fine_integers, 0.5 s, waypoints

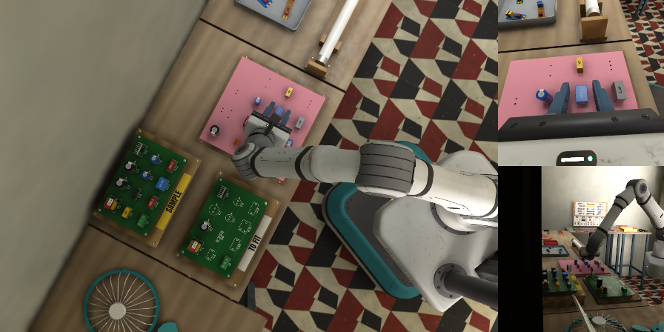R 544 225 36, 32 -69 -66, -91 -42 0, 37. Camera 373 453 1430, 7 -5 -100, -61 -79 0
54397,22541,3601,21173,-13510,9648,3657

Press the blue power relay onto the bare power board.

54447,22542,1944,21179,-13525,9650,3657
